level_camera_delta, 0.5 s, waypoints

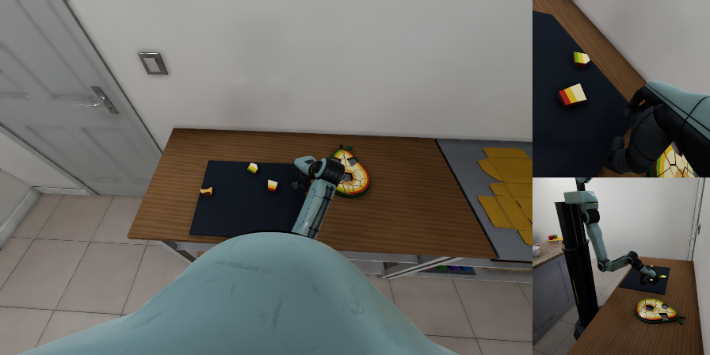R 142 732 469, 2 100 0, -25 0 97, 24, tips 23 27 128, 23 86 131, 8 52 89, -13 49 80. Base. Camera 1632, 0 83 55, 100 0 0

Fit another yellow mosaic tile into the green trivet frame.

R414502499499408502499t500500501i500499500m500500499r500500499 B500500500
